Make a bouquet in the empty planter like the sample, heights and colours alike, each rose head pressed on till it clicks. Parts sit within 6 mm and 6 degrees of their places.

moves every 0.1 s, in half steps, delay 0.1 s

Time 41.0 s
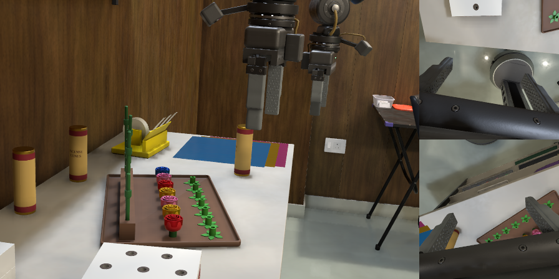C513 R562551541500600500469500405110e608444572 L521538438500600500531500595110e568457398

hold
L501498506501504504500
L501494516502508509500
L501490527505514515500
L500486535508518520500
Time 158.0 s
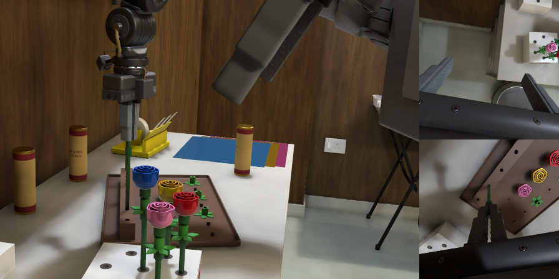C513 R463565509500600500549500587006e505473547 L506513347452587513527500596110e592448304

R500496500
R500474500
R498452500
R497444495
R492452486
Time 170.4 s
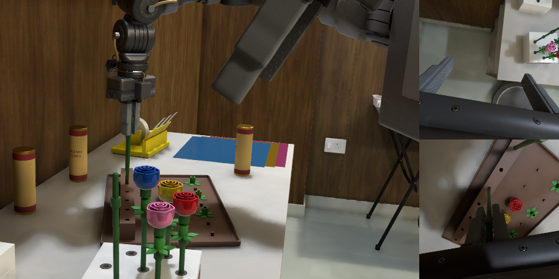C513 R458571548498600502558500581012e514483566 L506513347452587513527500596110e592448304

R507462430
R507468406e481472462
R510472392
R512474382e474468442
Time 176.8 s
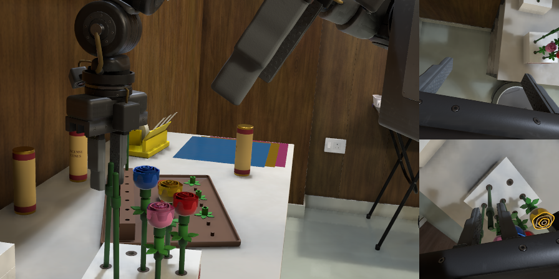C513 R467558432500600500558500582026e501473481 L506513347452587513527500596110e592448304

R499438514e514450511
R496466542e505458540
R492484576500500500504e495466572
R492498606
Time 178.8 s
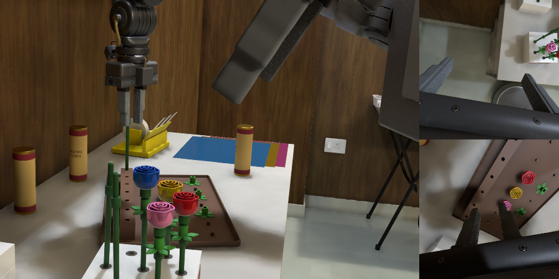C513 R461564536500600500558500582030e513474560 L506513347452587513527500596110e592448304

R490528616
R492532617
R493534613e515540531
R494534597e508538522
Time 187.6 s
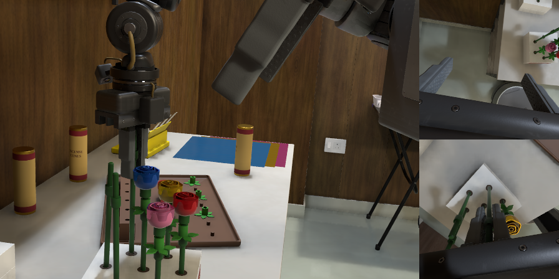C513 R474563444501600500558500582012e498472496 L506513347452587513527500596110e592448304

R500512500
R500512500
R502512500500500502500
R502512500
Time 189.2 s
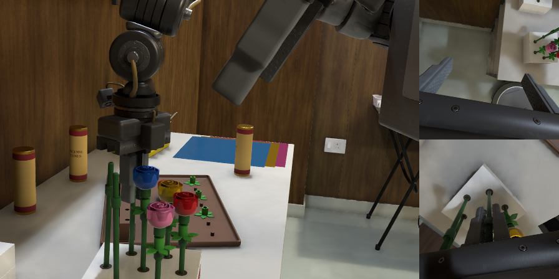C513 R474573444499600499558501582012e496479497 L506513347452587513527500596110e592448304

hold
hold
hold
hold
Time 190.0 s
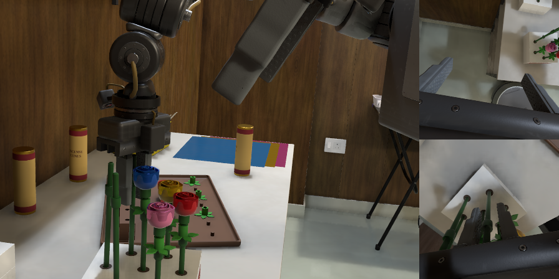C513 R474573444499600499558501582026e496479497 L506513347452587513527500596110e592448304

R500472500
R500442500
R500412500
R502402500
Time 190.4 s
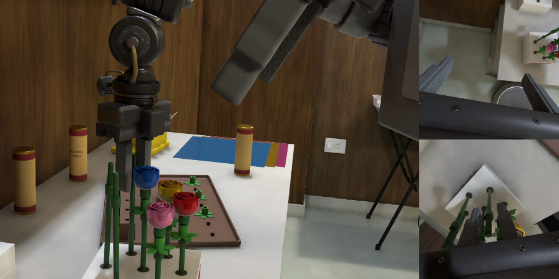C513 R474563444499600499558502582026e497473498 L506513347452587513527500596110e592448304

R501412504
R504436513e517452509
R511468539502496498500
R520492567502494498500
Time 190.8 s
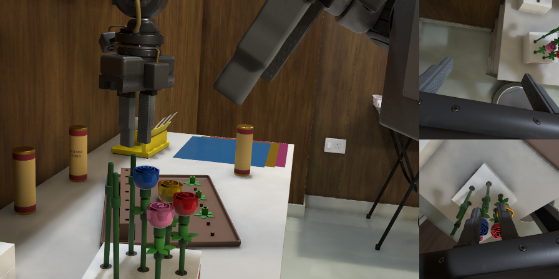C513 R475549447499600499557501582026e501463501 L507513347452587513527500596110e592448304

R529516593500492500500
R533532606500490500500
R534544610500490498500
R535548606500490498500
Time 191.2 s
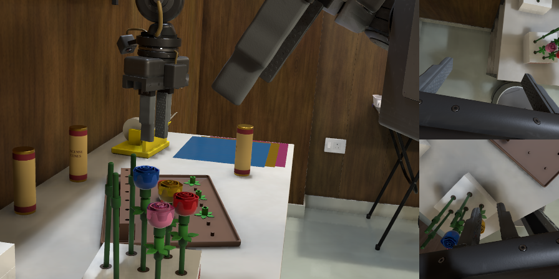C513 R481553464499600500553501585026e500464516 L506513347452587513527500596110e592448304

R534552602500488500500e512526600
R534554600500488500500e517526597
R533556604500490498500
R533556604500490498500
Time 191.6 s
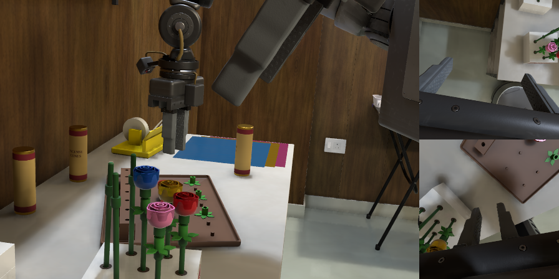C513 R489565487499600499545501589026e504471542 L506513347452587513527500596110e592448304

R532560602502490500500
R532562600502490500500
R533564598500490498500
R533566596500490498500
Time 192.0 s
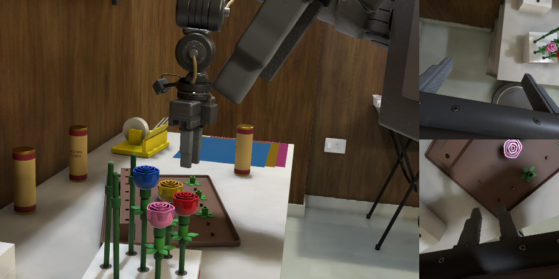C513 R495576505500600500539500592026e508478555 L506513347452587513527500596110e592448304

R531568593500490500500e549564584
R530570591500490500500
R523566575500492500500
R516558554502492500500e533550541
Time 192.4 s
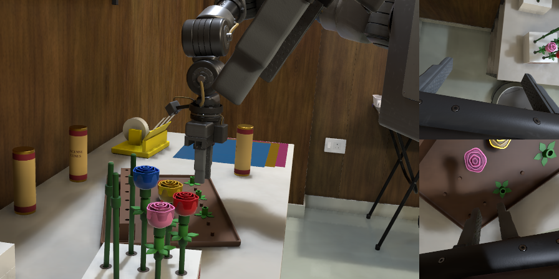C513 R502592525501600499532501595026e520493575 L507512347452587513527500596110e592448304

R509548528
R504540511
R500524500
hold
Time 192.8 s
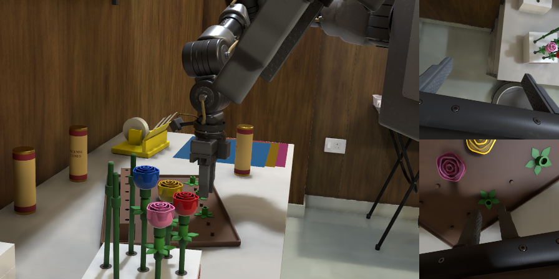C513 R503600529500600500530500595026e522499577 L506513347452587513527500596110e592448304

R500500500
hold
hold
R500522498
R500544498
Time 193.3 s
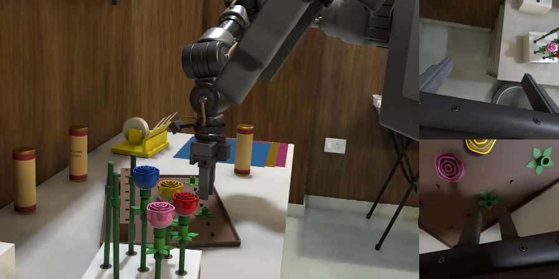C513 R503600529500600500530500595026e522499577 L507513347452587513527500596110e592448304

R500548500
R500534500
R500518500
hold
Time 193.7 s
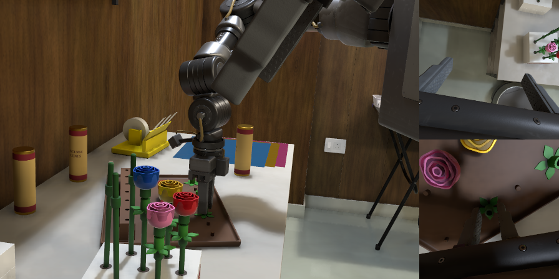C513 R503609528501600500530500595026e521504575 L506513347452587513527500596110e592448304

hold
R500498500500500500484
hold
R500500500
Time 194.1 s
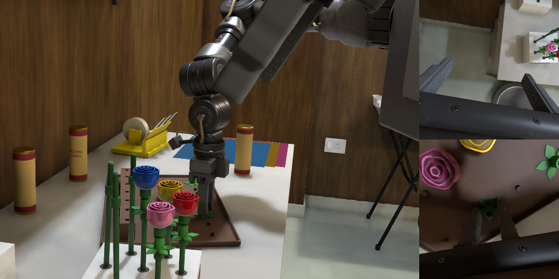C513 R503609528500600500530500595014e521505575 L506513347452587513527500596110e592448304

hold
R500496500
R500478498500498500496
R498458489500496502500
R492436468500492500500
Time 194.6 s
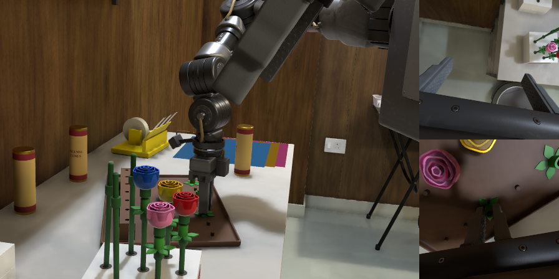C513 R503606528500600500529500596013e521503575 L506513347452587513527500596110e592448304

R486424444500488500500
R479420425500484500500e457448449
R477424414500482498500e449446434
R476428410500482498500e449448423
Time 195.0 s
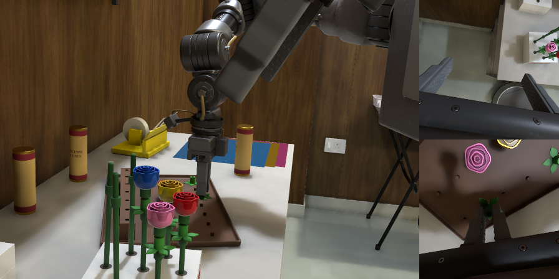C513 R500592517499600500521500598013e513493566 L507513347452587513526500596110e592448304

R478430408500482500500e455452424
R476432408500482500500e459452417
R477434406500482500500e463452414
R475438406500482500500e469450413
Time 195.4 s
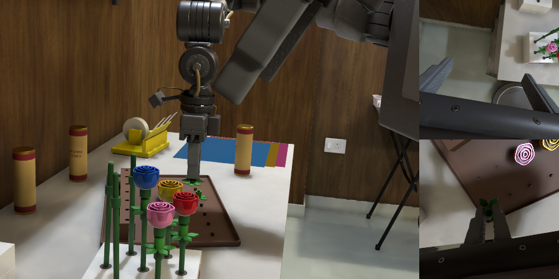C513 R495577498500600500508500600013e504483550 L506512347452587513526500596110e592448304

R475438404498482500500e479436407
R474436401498482500500e485434408
R475438404500482500500e489446408
R475440404500482500500e493458409
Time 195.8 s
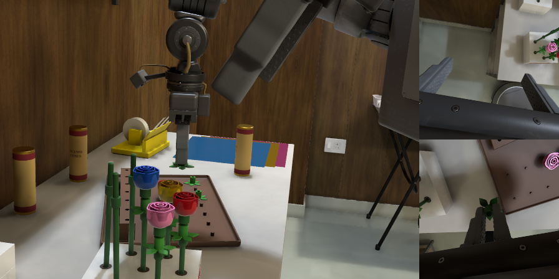C513 R489565479500600500495500600013e500471532 L506513347452587513526500596110e592448304

R475442404500482500500e497462410
R474442401498482500500e502464405
R474444401500482500500e511456400
R474444401500482502500e521448396
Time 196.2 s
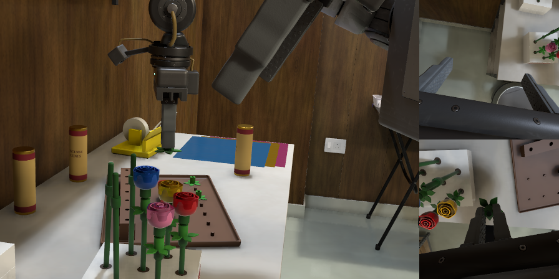C513 R484554462501600500484500599013e500465517 L506513347452587513526500596110e592448304

R474444400500482502500e526454395
R474446400498482502500
R474448400498484500500
R474454401500484500500
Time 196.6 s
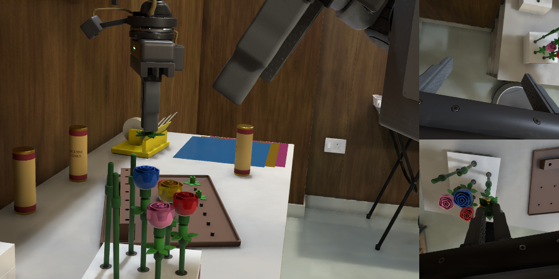C513 R478542439500600500471500596013e506456491 L507513347452587513526500596110e592448304

R475462406500484500500
R480478423500486502500
R486494444500490502500
R493514474
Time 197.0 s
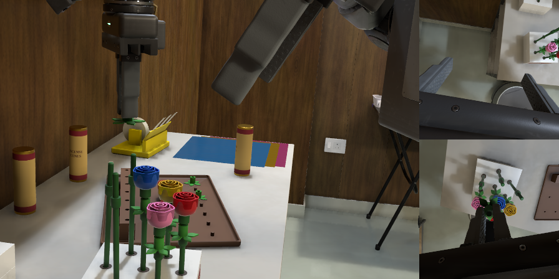C513 R474535421500600500461500592013e512457471 L507513347452587513526500596110e592448304

R497524493
R497520504
hold
R500502500
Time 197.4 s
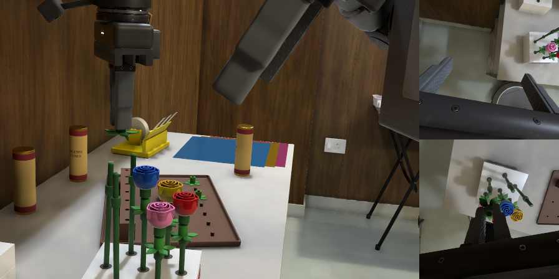C513 R473539419500600500460500592013e511459469 L506513347452587513527500596110e592448304

hold
hold
hold
hold
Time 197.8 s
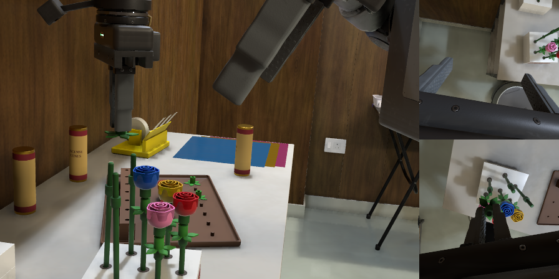C513 R473539419500600500460500592013e511460469 L507513347452587513527500596110e592448304

R499500504
R500500502
hold
hold
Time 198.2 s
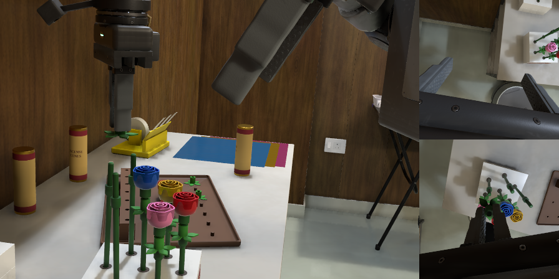C513 R473539419500600500460500592013e511460470 L506513347452587513527500596110e592448304

hold
R496520501
R494542501
R494550501
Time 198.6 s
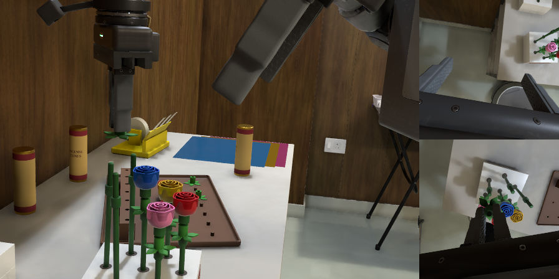C513 R472542420500600500460500592013e510462469 L507513347452587513527500596110e592448304

R496546501
R498534502
R502526500
R502516500
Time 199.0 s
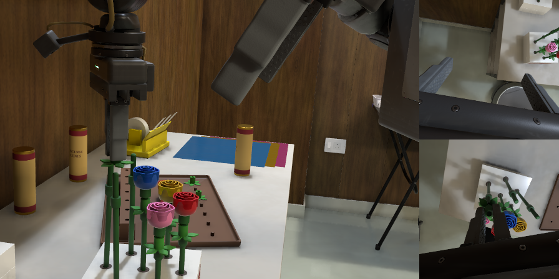C513 R471550420500600500460500592013e508467470 L506513347452587513527500596110e592448304

R502512500
R500510500
R500512500
R500516500
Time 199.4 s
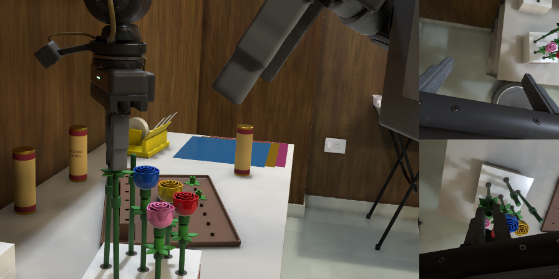C513 R472552420500600500460500592013e507468470 L507513347452587513527500596110e592448304

R502520500
R504524501
R506526499
R504524501
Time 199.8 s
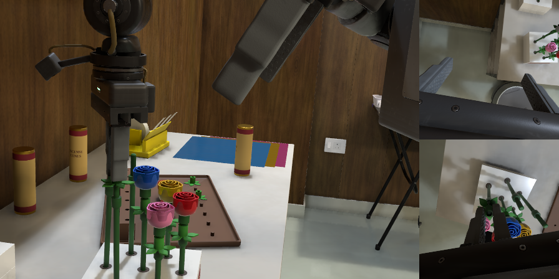C513 R472557420500600500460500592013e506471470 L507513347452587513527500596110e592448304

R502518500
R500512500
R500508500500500500511
hold
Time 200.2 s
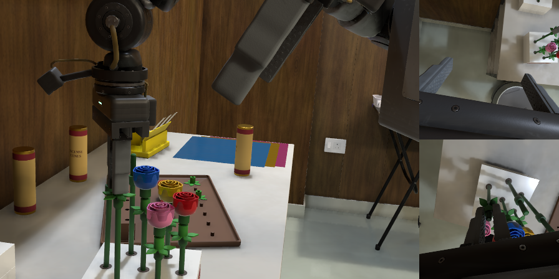C513 R472560419500600500460500592013e505472470 L506513347452587513527500596110e592448304

R502502500
hold
hold
hold
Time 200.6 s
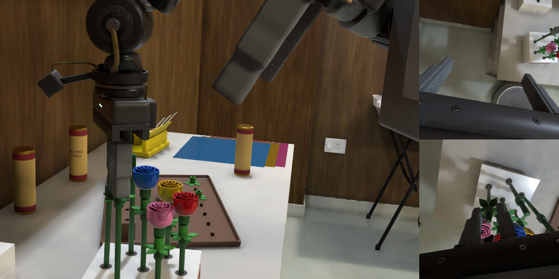C513 R473561419500600500460500592024e505473470 L506513347452587513527500596110e592448304

hold
hold
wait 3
R502474498
R502450500
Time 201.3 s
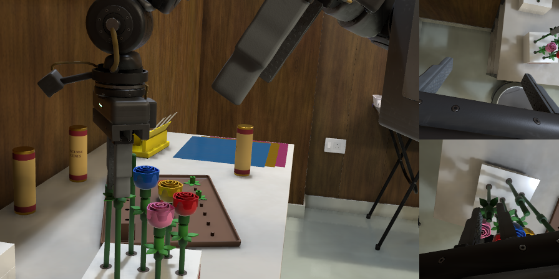C513 R473561419500600500460500592024e506472470 L506513347452587513527500596110e592448304

R501436504500502500500
R501440514500506500500
R501454539500512500500
R501470569500516500526
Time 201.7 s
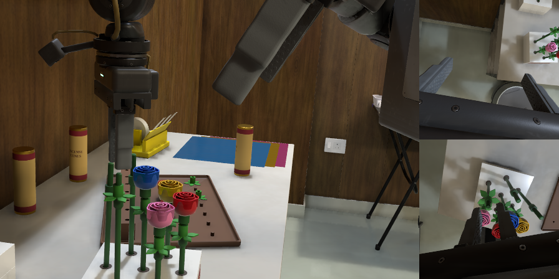C513 R473549421500600500462500593024e507464474 L507513347452587513527500596110e592448304

R500488596500520500500e477474601
R502502610500524500500e477482614
R505512617500524498500
R505518613500524498500
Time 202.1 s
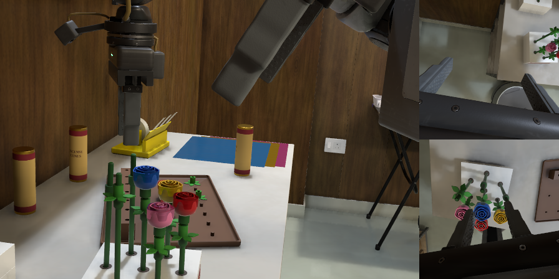C513 R473547440500600500477500597050e502461496 L506513347452587513527500596110e592448304

R506524611500524500500
R504526611500524500500
R504528611500524500500
R504530611500524498500
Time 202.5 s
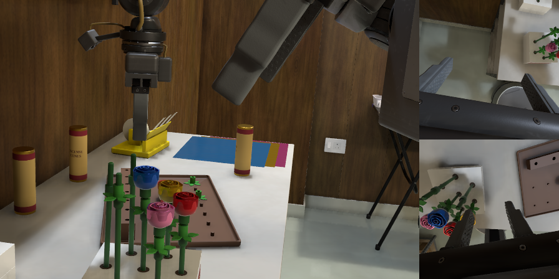C513 R475552463500600499493501600050e501464519 L506513347452587513527500596110e592448304

R504534611500524498500e509518595
R504536609502524500500
R504536609502524500500
R504538607500524500500
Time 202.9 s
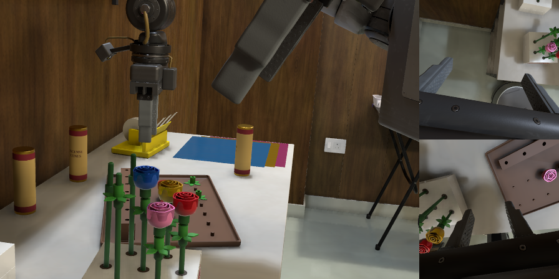C513 R476559485500600500510500599050e504468538 L506513347452587513527500596110e592448304

R504538609500526500500
R504540609500526500500
R504542607500524500500e532528577
R504544607500524500500
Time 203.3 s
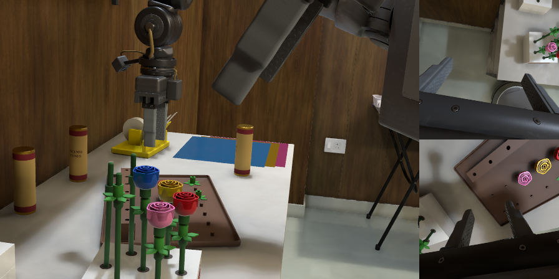C513 R477566506500600499528501596050e510475556 L506513347452587513527500596110e592448304

R503544604502524500500
R503546602502524500500
R503550602500524500500
R503554602500524500500e541550563
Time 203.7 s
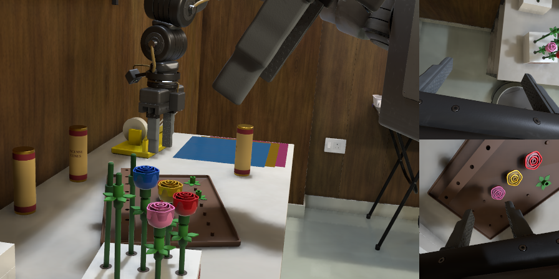C513 R478576527500600500543500590050e517482569 L507513347452587513527500596110e592448304

R504556598500524500500
R505560593502524500500
R503558574502520500500e525550531
R502558553500516500500e518548522
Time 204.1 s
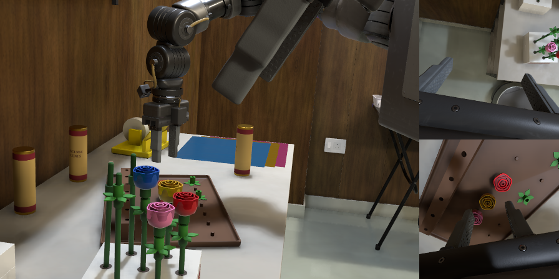C513 R479588547500600500558500582050e524492578 L507512347452587513527500596110e592448304

R501548527500510500500e505532507
R500538508e496514499
R500520500e496506499
hold
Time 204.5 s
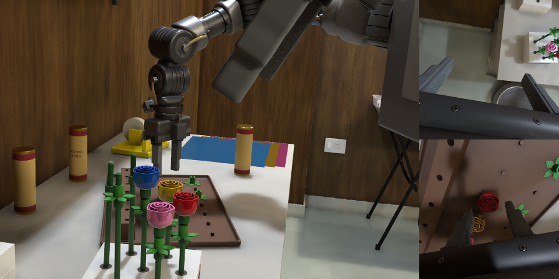C513 R479597552501600500562500578050e524497579 L506512347452587513527500596110e592448304

hold
hold
R498500500
hold
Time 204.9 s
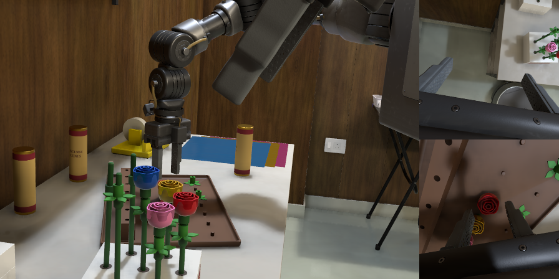C513 R479597552500600500562500578050e525497579 L507513347452587513527500596110e592448304

hold
R500522498500496500500
R500542498500490500500
R500548500
